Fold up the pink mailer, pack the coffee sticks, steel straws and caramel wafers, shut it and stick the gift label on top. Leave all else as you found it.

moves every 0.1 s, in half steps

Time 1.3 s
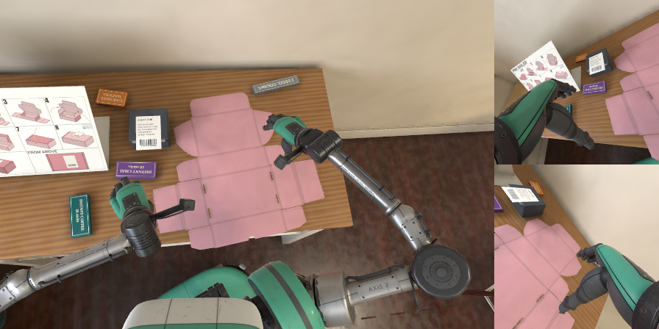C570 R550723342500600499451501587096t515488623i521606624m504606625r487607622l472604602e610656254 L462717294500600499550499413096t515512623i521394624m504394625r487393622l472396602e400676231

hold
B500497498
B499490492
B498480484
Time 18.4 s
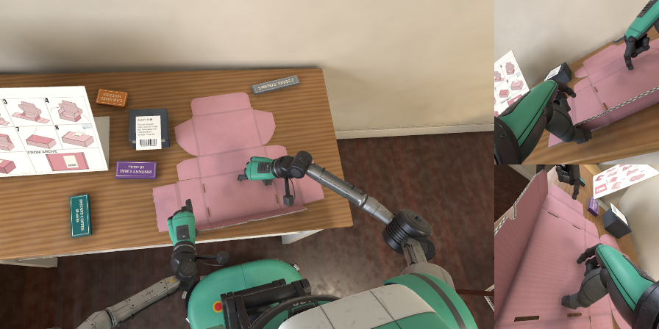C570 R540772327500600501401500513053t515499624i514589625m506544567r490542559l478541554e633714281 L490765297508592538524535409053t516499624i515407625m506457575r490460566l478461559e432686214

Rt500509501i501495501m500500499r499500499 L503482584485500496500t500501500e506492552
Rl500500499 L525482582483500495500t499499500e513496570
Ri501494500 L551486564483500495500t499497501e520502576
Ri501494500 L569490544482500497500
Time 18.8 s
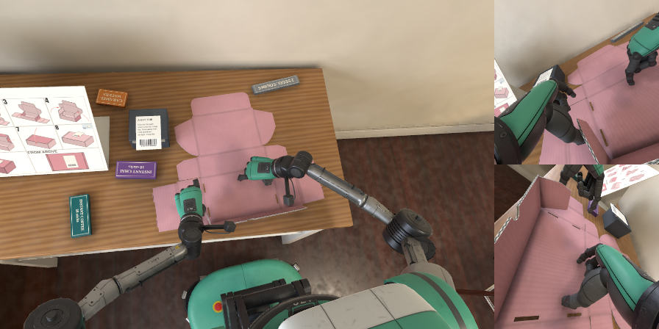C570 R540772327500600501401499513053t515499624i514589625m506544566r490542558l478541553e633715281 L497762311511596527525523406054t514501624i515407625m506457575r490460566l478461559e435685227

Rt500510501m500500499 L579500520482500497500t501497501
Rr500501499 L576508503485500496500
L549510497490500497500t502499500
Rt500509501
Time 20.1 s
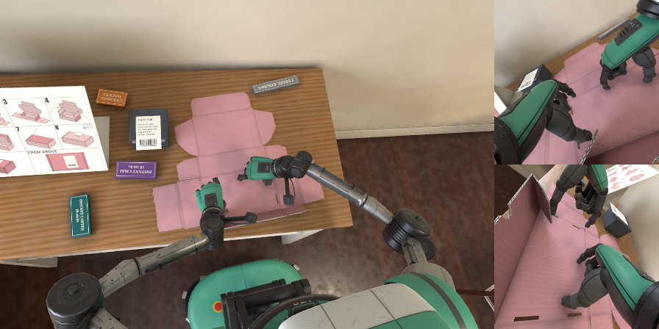C570 R540772327500600501401499513053t515499624i515589625m506544566r490542558l478541553e633714281 L510763311513598518525514404053t515500625i515407625m506457575r490460566l478461559e441689239

hold
hold
L499470512501510513500t500501500i500503501e499478512
L498440520500520523500t500493501i501509501m500500498r500500499e495460517
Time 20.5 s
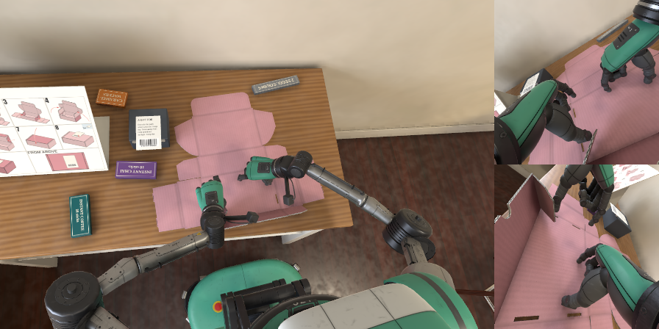C570 R540772327500600501401499513053t515499624i515589625m506544566r490542558l478541553e633715281 L510758313508598518519516403053t515500625i515408625m506457575r490460566l478461559e441687239

L493440523500526523500t500481500i501521500m500500497r500500497l501499498e492458508
L485460525501530519500t501477500i502523499m500500497l501499497e490464497
L475488528501534511500t501470496i502528495m500500497r500500497
L468508533499536504500t501479496i502518492m500500497r500500497l501500498
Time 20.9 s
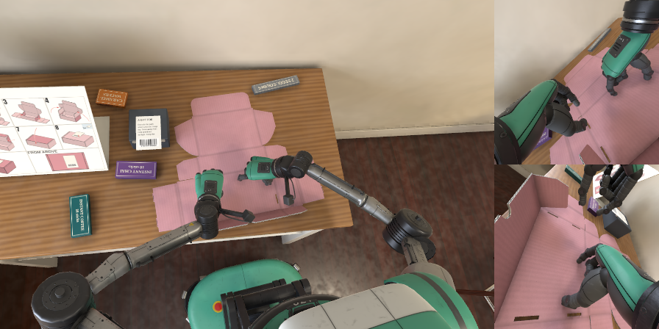C570 R540772327500600501401499513053t515499624i515589625m506544566r490542558l478541553e633714281 L506751317501598518494518402010t516472624i517438623m506456571r490460563l479460556e438679239

L464520533498538501500t499520499i498479497m500500503r500500503l500501503
L464522533500540500500t499524496i498475495
L464522531501538498500t499521494
L466522532499538498500i500496493
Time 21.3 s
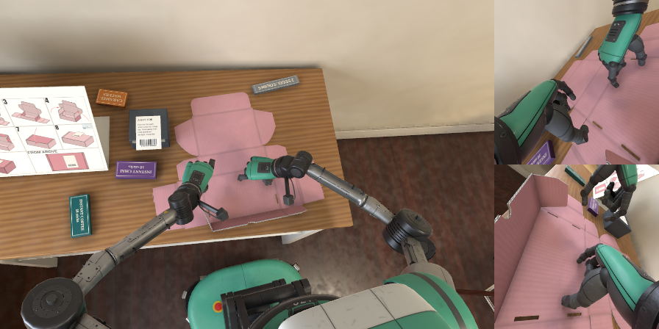C570 R540772327500600501401499513053t515499624i515589625m506544566r490542558l478541553e633715281 L499756323506599516467517407039t515490619i515417617m506457574r490460566l479461559e436675237

L466524532498538499500t500499492i500500496e512444537
L468522533500538500500t500495498i500505499m500500499r500500499
L471518529500530500500t500498496i500501497m500500501
L473510528502524501500t500496499i500504499m500500499e541442553
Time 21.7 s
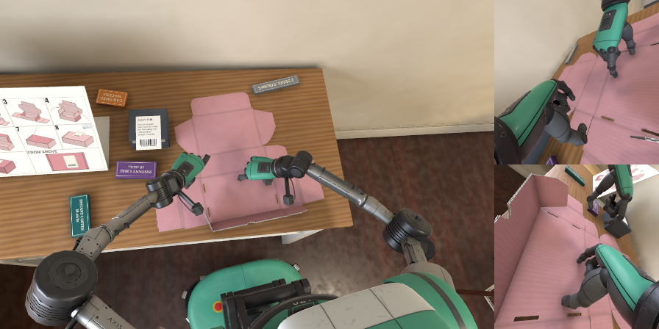C570 R540772327500600501401499513053t515499624i515589625m506544566r490542558l478541553e633715281 L492759329510598515445518419034t515487614i516420613m506457574r490460566l479461559e442662247

L478512519500522500500t501488497i501511497m500500498r500499498l500499498e530472535
L480520513498526501500t500499496i500500498m500499500r500500501l501500500e522498527
L477528514496532501500t500497499i500502499m500500499r500500499l500500499e523514529
L476526518498536501500t500506497i500494497m500500502r500500501l500500501e521528529
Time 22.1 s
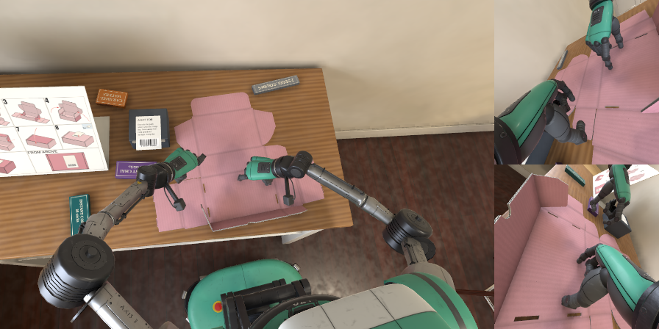C570 R540772327500600501401499513053t515499624i514589625m506544566r490542558l478541553e633715281 L488763332512599512428517432028t515483611i516424611m506456573r490460565l479461559e448660255

L479528517498538501500t499500500i500501499m500501500e519538522
L480530513498538501500t500494499i501506498m500500498r500499498l500500498e517548519
L480530513498538501500t500501500i500499500m500500501r500500501l500500501e520556518
L480530513498538501500t500497499i500503499m500500499r500500499l501500499e526562520
